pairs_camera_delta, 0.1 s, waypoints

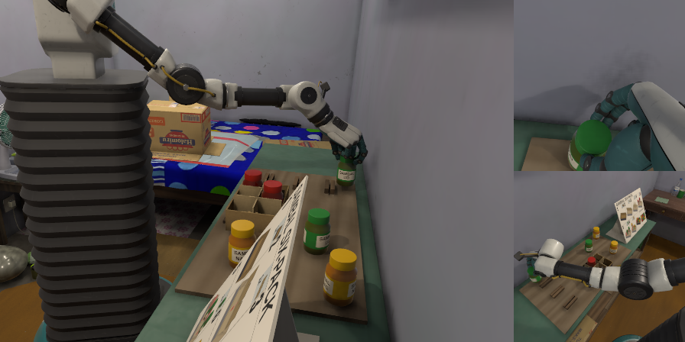R 257 -39 1098, 18 76 63, 88 17 -45, 37, tips 16 20 124, 24 72 125, 6 71 125, -10 40 61, -21 39 56. Base. Camera 450, 4 -93 -36

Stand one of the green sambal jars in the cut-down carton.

position x=-10 y=-12 z=-13 rotation rx=+0.2 ry=-0.8 rz=+0.6 grip=-14 thumb thumb_x=+2 thumb_y=+21 thumb_z=-5 index index_x=-1 index_y=-11 index_z=-2 middle middle_x=+0 middle_y=-11 middle_z=-3 ring ring_x=+0 ring_y=+0 ring_z=-2 little little_x=+1 little_y=+0 little_z=-1 | base forward=+0 left=+0 turn_left=+0.0
